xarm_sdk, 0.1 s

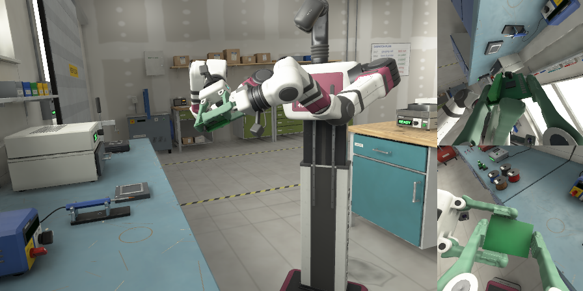R 565 -187 291, 72 27 -64, 2 -93 -37, 79. L 565 -175 292, 2 -93 -37, 96 -8 26, 60. Camera 1271 217 382, -86 -47 -20, -47 88 -6
right.set_servo_cartesian([564.6, -186.7, 290.9, -149.7, -42.0, -20.2])
right.set_gripper_position(671)
left.set_servo_cartesian([565.2, -175.5, 292.3, 145.1, 62.9, 53.3])
left.set_gripper_position(512)

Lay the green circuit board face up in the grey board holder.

right.set_servo_cartesian([564.4, -186.7, 290.9, -149.8, -41.9, -20.2])
right.set_gripper_position(620)
left.set_servo_cartesian([564.5, -175.8, 292.1, 145.1, 62.9, 53.4])
left.set_gripper_position(441)
